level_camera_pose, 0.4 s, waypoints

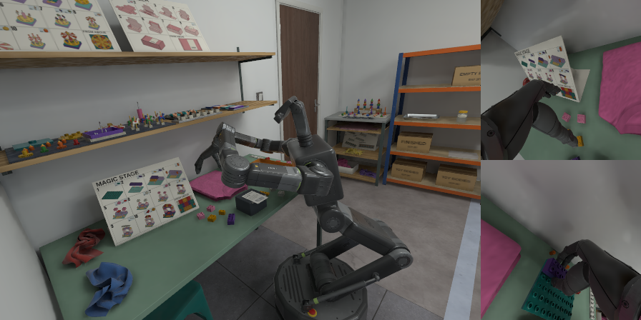R -163 545 1574, 17 98 14, -64 0 77, 26, tips 15 25 124, 24 65 125, 6 65 125, -10 42 56, -22 41 51. L -194 429 1084, 0 100 0, 100 0 -6, 96, tips 15 12 123, 21 -106 124, 4 -106 125, -13 -107 122, -28 -104 102. Base. Camera 648, -3 34 94, 100 9 0
R459636643517598514436500577026t500500500i500500500m500500500r500500500l500500500 L451607521500600500600500494096t500500500i500500500m500500500r500500500l500500500 B500500500

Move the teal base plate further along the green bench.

R459637643517597514435500576011t503533488i498484494m499484493 L452607521500600500600500494096 B507596518
